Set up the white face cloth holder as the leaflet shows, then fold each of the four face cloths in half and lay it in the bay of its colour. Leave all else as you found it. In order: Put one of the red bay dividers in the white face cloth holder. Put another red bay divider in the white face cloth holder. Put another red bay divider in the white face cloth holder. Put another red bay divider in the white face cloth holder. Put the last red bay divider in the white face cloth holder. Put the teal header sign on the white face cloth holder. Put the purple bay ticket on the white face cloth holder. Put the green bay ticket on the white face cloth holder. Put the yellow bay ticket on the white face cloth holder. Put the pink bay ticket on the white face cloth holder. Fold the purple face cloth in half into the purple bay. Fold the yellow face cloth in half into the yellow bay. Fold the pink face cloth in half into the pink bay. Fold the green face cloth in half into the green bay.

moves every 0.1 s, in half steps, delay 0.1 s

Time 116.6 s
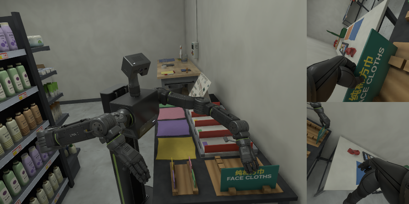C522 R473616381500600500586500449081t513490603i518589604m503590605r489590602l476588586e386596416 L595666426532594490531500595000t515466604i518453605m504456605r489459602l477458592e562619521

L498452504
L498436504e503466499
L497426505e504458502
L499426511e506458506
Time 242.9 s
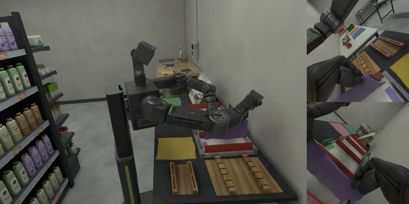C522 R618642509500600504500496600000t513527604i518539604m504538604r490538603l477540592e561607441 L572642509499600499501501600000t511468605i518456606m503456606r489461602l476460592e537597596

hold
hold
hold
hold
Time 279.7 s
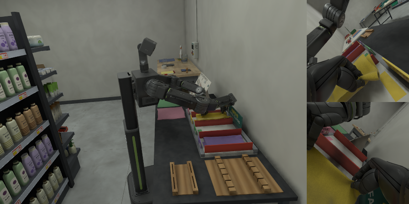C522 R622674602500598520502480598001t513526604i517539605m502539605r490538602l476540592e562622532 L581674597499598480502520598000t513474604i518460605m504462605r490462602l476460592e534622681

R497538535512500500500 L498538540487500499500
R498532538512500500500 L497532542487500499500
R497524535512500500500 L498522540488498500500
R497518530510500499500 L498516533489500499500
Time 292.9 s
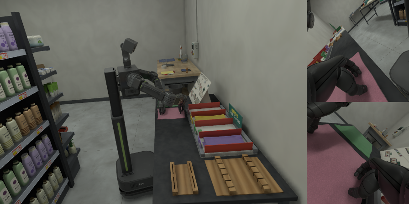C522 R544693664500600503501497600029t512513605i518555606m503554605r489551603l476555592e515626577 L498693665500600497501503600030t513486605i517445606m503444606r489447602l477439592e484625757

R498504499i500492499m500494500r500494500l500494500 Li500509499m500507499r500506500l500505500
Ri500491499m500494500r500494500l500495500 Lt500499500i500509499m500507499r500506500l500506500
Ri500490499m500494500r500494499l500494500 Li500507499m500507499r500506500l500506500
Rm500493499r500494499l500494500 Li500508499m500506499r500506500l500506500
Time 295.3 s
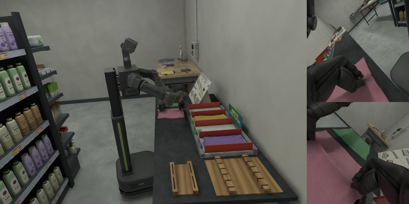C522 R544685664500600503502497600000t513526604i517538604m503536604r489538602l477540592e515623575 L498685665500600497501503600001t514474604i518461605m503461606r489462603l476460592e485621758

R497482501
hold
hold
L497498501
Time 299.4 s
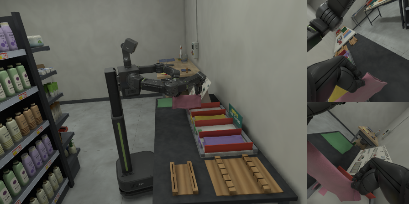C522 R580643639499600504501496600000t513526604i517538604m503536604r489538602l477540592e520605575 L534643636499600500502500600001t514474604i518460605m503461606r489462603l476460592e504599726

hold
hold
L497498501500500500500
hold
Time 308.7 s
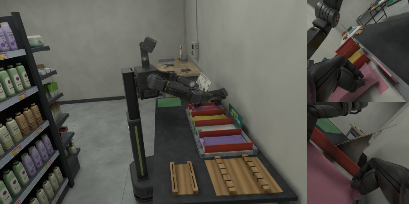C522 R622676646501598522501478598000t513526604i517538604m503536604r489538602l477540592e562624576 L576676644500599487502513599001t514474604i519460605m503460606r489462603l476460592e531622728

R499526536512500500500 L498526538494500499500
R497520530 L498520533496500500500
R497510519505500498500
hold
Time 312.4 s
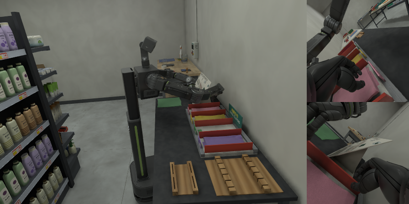C522 R615665651501597523502477597014t513526605i518553606m504553605r489553602l477555592e562620569 L569665653500599486502514599015t512474605i518447605m503447605r489447603l477445592e526617739

R428486494487502499500 L426488493507502499500e491474520
R419490494486502501500 L420488492506502501500e488478521
R413490493486502501500 L411490492506502501500
R405492494487500502500 L405492491508502502500
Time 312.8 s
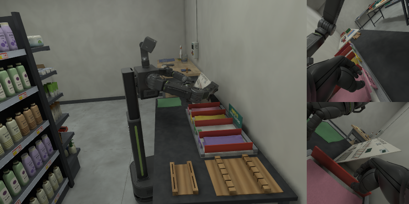C522 R604663650501599516503484599014t513526605i518553606m504553605r489553602l477555592e561617562 L558664652500600490503510599015t512474605i518447605m503447605r489447603l477445592e524613743

R399494492487500502500e490476465 L397494491509502500500
R393494491487500502500e491474467 L391494490509502500500
R396496490487500502500 L394496490
R406498492490500501500 L407496490506500501500
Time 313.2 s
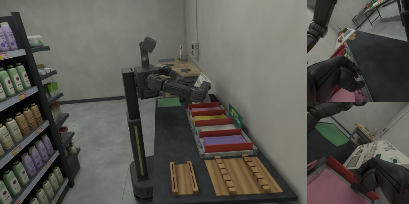C522 R589662649500600509504491600014t513526605i518553606m504553605r489553602l477555592e559613555 L543663651500600495504505600015t512474605i518447605m503447605r489447603l477445592e522611746

R432498495493500501500 L431498492
R461498497 L459498496
hold
hold
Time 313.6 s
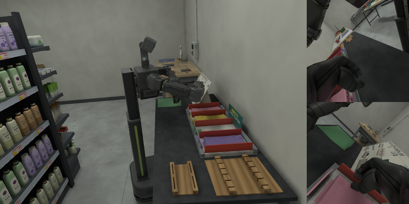C522 R577662648500600504504496600014t513526605i518553606m504553605r489553602l477555592e558611552 L531662650500600497504503600015t512474605i518447605m503447605r489447603l477445592e521611746

R496500500499500502500
hold
hold
R497498501 B498505500
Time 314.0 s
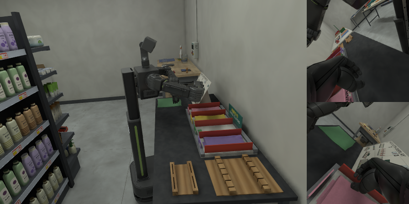C522 R576662648500600503504497600014t513526605i518553606m504553605r489553602l477555592e558611552 L530662650500600497504503600015t512474605i518447605m503447605r489447603l477445592e521611746

B495513500
B491522500
B488531500
B484539500
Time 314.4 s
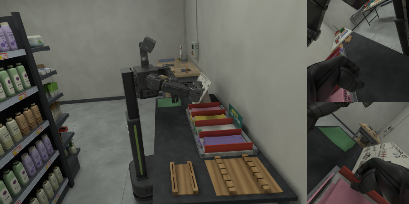C522 R574662651499600504504496600014t513526605i518553606m504553605r489553602l477555592e555611556 L527662653499600498504502600015t512474605i518447605m503447605r489447603l477445592e517611751

B482546499
B479552499
B477557499
B476560500
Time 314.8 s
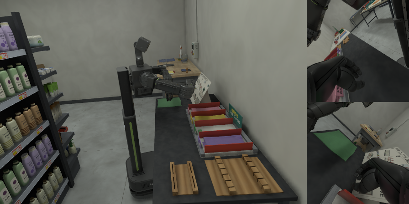C522 R561662669499600503504497600014t513526605i518553606m504553605r489553602l477555592e543611573 L515662671500600498504502600015t512474605i518447605m503447605r489447603l477445592e506611768

B475563500
B475564500
B475564499
B475562499
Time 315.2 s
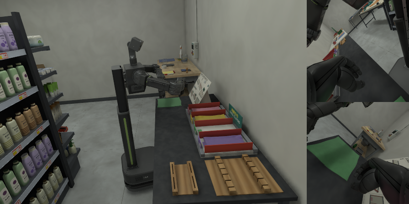C522 R545662693500600503504497600014t513526605i518553606m504553605r489553602l477555592e526611597 L499662695500600497504503600015t512474605i518447605m503447605r489447603l477445592e489611792

B476559499
B478555500
L499500497 B481549500
B483543500
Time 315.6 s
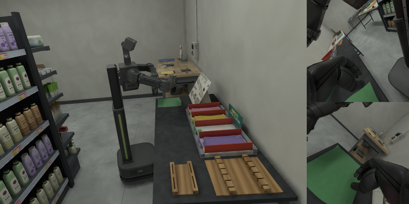C522 R529662716500600503505497600014t513526605i518553606m504553605r489553602l477555592e510611620 L483662718500600497504503600015t512474605i518447605m503447605r489447603l477445592e474611815

B486535500
B489527499
B493518499
B496510500
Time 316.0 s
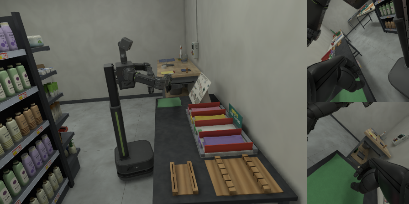C522 R519662730500600503505497600014t513526605i518553606m504553605r489553602l477555592e500611634 L473662733500600497504503600015t512474605i518447605m503447605r489447603l477445592e464611829

hold
hold
hold
hold
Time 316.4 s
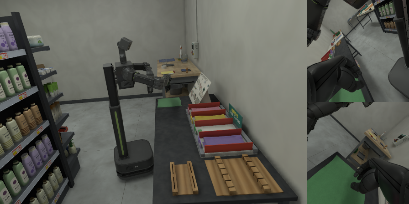C522 R518662732499600503505497600014t513526605i518553606m504553605r489553602l477555592e499611636 L472662734500600497504503600015t512474605i518447605m503447605r489447603l477445592e463611831

hold
hold
hold
hold
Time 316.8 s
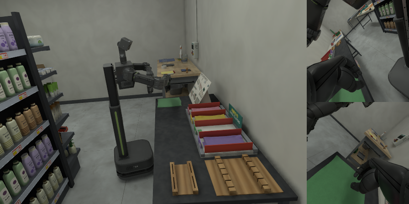C522 R518662732500600503505497600014t513526605i518553606m504553605r489553602l477555592e499611636 L472662734500600497504503600015t512474605i518447605m503447605r489447603l477445592e463611831

R509504500t500497500i500503500m500503500r500503500l500503500 L510504499t500503500i500497500m500496500r500496500l500496500
R524510502t500492500i500508500m500508500r500509500l500508500 L522510501t500509500i500491500m500491500r501492500l500491500
R542518503t500488500i500512500m500512500r500512500l500511500 L542520503t500512500i500488500m500488500r501490500l500489500
R554526505t500490500i500510500m500510500l500509500 L555528503i500490500r500491500l500491500
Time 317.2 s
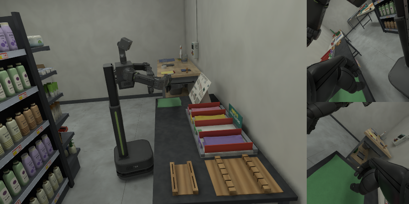C522 R520663732500600503505497600024t513521605i518558606m503558605r489558602l477560592e499611637 L474663734500600497504503600025t512479605i518442605m503442605r490442603l477439592e463611831

R562534504r500506500l500506500 L563534502m500495500r500494500
R562538504r500502500 L561538502
R557542504 L559542501
R553546504 L555544500
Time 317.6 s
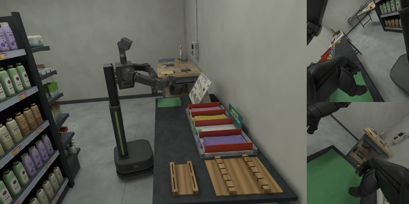C522 R530669733499600503505497600039t513514605i518565606m503565605r489566602l477568592e501614641 L484669734499600497505503600040t512487605i518434605m503435605r490435603l477433592e465613828

R549548502499500497500 L549548502
R545550502 L545550502
R541552500 L540552502
R537554500 L537554500499498497500
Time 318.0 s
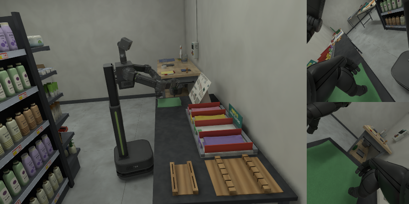C522 R538677733499600503504497600040t513513605i518565606m503566605r489566602l477568592e502618646 L492677735499600497505503600040t512487605i518434605m503435605r490434603l477433592e466617825

R531558501 L530558499e508524477
R525558500 L525560500
R519554499 L521554500
R512544500 L513546501
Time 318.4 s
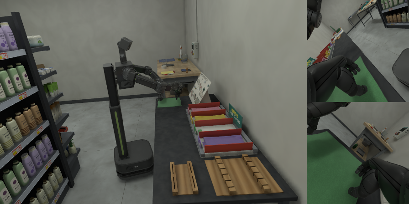C522 R544686733500600503504497600040t513513605i518566606m503566605r489566602l477568592e502623651 L498686735500600497504503600040t512487605i518434605m503435605r490434603l477433592e467622822

R507532499e501512519 L506534501
R502524501 L502524501
R500516500 L500516500
R497512501500498500500 L498512499
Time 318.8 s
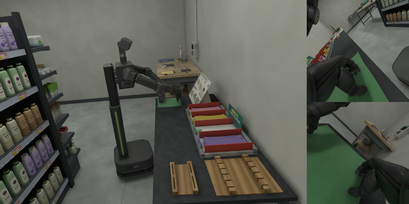C522 R545692733500600503504497600040t513513605i518566606m503566605r489566602l477568592e501626654 L499692735500600497504503600040t512487605i518434605m503435605r490434603l477433592e467625820

hold
hold
R498500499
hold
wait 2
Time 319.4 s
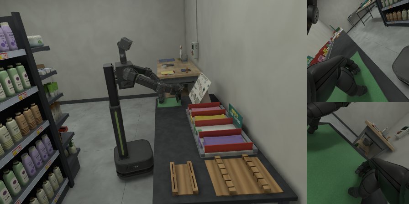C522 R545693733500600503504497600040t513513605i518566606m503566605r489566602l477568592e501627655 L499693735500600497504503600040t512487605i518434605m503435605r490434603l477433592e467626819

hold
R498500499
R498502499t500499499
Lt501500500
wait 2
Rt500505501i500494500m500495500r500495500l500495500 L497502501t500495500i500505500m500505500r500506500l500505500
R498502499
Rm500495500r500495500l500495500 Li500505500m500505500r500506500l500505500
Rt500505500i500493500m500495500r500495500l500495500 L498502499t501495500i500505500m500505500r500506500l500505500
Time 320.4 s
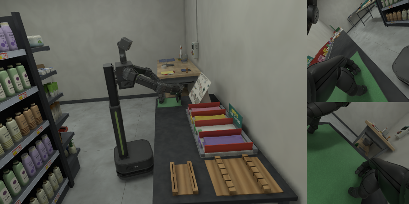C522 R545693733500600503504497600036t513514605i518563606m503563605r489562602l477564592e501627655 L499693735500600497504503600036t512486605i518437605m503438605r490439603l477436592e467626819

Rt500506500i500493500m500495500r500495500l500495500 L500502500t501495500i500505500m500505500r500506500l500505500
Ri500493500m500495500r500495500l500495500 Lt501494500i500505500m500505500r500506500l500505500
Rt500507499i500492499m500494499r500495500l500495500 Li500506500m500505500r500506500l500505500
Rt500502499i500492499m500494499r500495500l500495500 Lt500493500i500506500m500506500r500506500l500505500
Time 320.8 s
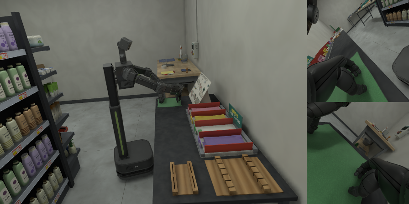C522 R545693733500600503504497600030t513515605i518556606m504558606r489557602l476558592e501627655 L499693735500600497504503600030t512485605i518442606m503442606r490446603l476442592e467626819

Ri500493499m500494499r500494500l500494500 Lt500497500i500506500m500506500r500506499l501505500
R499504502i500494500m500495500r500494500l501494500 L498504499t500498499i500507499m500506499r500506499l501506500
Ri500494500m500496500r500494500l501494500 Li500507499m500507499r500506500l500505500
Ri500494500m500496500r500494500l500494500 Li500507499m500506499l500505500
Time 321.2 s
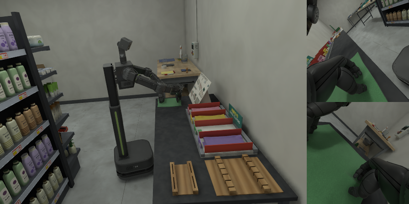C522 R545693733500600503504497600024t513514604i518549606m504552605r489550602l476552592e501627655 L499693735500600497504503600024t512484605i518448606m503447606r490453602l477448592e467626819

Ri500492499m500495500r500494500l500495500 Lm500506500r500505500l500505500
R498504499i499491498m500495500r500494500l500494500 Li500505500m500506500r500506500l500505500
Ri499491497m500495500r500494500l500494500 Li500505500m500506499l500506500
Rm500494500 Li500506500m500502499l500506500
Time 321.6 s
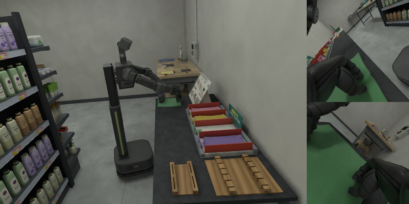C522 R545693733500600503504497600020t513514604i518545606m504548606r489543603l477545592e501627655 L499693734500600497504503600020t512485604i518454606m503452606r490459602l477455592e467626819

Rm500494499 Li500506499
Rt500506500i500501500m500498499 Lt501491499m500504498
Rt501519497i499495498m500495497 Lt502478495i499510496m501508497
Rt502531492i499488495m501493496 Lt503467489i498515493m501511496
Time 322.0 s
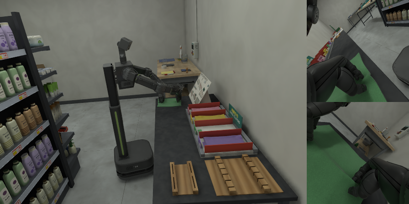C522 R545693733500600503504497600016t513514605i518540605m503545606r489539603l476540592e501627655 L499693734500600497504503600015t512484604i518459605m503453606r490462603l476460592e467626819

Rt503538486i498483492m501490495 Lt504468487i498516492m501511496
Rm501491496 Lt504470487i497516491m500509496
Rt503529487i499483491m500493498 Lt504470487m500508497
Rt503530486m499492497 Lt504469486i498517490m501509496
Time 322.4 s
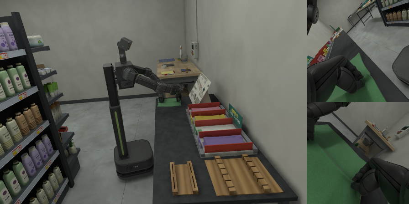C522 R545693733500600503504497600000t513526604i517538604m505539603r489538602l476540592e501627655 L499693735500600497504503600001t512474603i517461604m503460604r490462602l477461592e467626819

Lm502509496
Rt503531486m499492496 Lt504468486m502509496
Li497518490m501510495
hold
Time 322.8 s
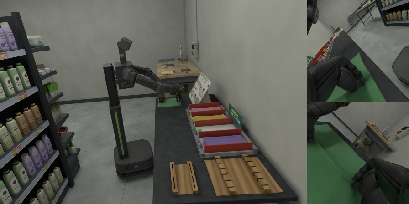C522 R545693733500600503504497600000t514526604i517538604m505538604r489538603l476540592e501627655 L499693735500600497504503600000t513473604i518460605m504461605r490462602l477461592e467626819

R498496499m500491496 L498496499t504469485
R497490501 L498490499
R497482501t503531486 L498482499
R498474499t503532485 L498474499
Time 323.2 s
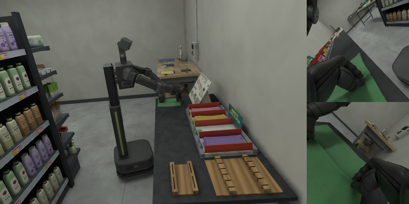C522 R545693733500600503504497600000t514526604i518539604m503537605r489538603l476540592e501627655 L499693735500600497504503600000t513473604i518460605m504461605r490462602l477461592e467626819

R496464498 L497466501
R496460498 L497460501
R497456501 L496456500
R497456501 L497456501
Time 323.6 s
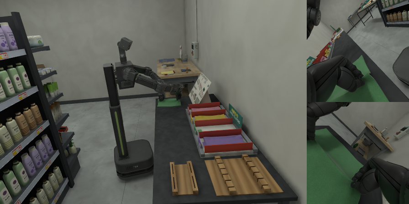C522 R545687733500600503504497600000t514527604i518539604m503537605r489538603l476540592e502625653 L499687735500600497504503600000t513472604i518460605m504461605r490462602l477461592e467624821

R497466501 L498468499
L498482499
hold
hold
